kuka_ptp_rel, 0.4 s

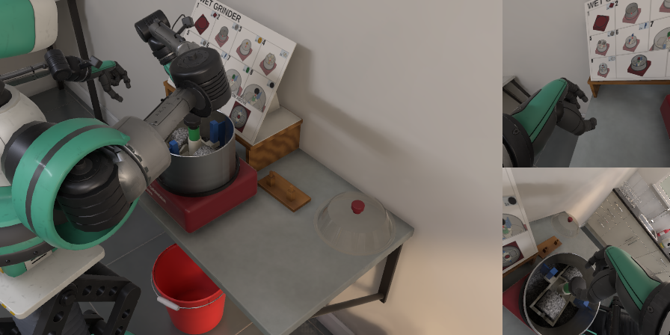R joints 100 -1 -102 67 85 -115 152, 492 -4 293, 0 0 -100, 3 -100 0, 31, tips 15 15 125, 15 77 125, 7 44 70, -10 40 62, -22 39 56. L joints 4 58 -11 111 32 -45 59, 527 320 196, 31 -29 -91, -92 -33 -20, 24, tips 15 -20 124, 15 -74 125, 6 -43 74, -10 -41 66, -21 -39 60. Torso joints 320. Base. Camera -284 -747 1050, 60 45 -67, 60 -80 0

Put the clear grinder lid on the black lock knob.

R: PTP_REL {A1 4.66, A2 9.16, A3 -8.97, A4 4.09, A5 1.54, A6 8.73, A7 -6.75}
R: GRIP(30.1)
R: SET_thumb({thumb_x 0.2, thumb_y 1.0, thumb_z 0.0})
R: SET_middle({middle_x 0.0, middle_y 0.0, middle_z 1.0})
R: SET_ring({ring_x 0.0, ring_y -0.2, ring_z 1.6})
R: SET_little({little_x 0.7, little_y 0.2, little_z 1.9})
L: PTP_REL {A1 -0.10, A2 -0.05, A3 -0.04, A4 -0.12, A5 -0.06, A6 0.17, A7 -0.02}
L: GRIP(24.2)
SET_torso({t1 1.0})
